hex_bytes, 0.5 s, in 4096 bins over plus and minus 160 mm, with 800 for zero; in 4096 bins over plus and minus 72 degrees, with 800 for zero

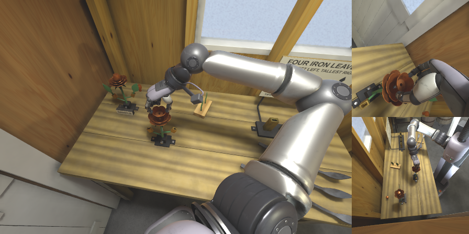R -56 372 310, -4 100 3, -99 -4 -11, 25, tips 13 13 104, 13 64 105, 5 37 56, -8 35 50. Base. Head -31 53. Camera 1444, 0 80 61, 100 0 0

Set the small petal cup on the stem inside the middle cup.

7F580D80C800800800E05800800800800800800800800800800800800800800800800800
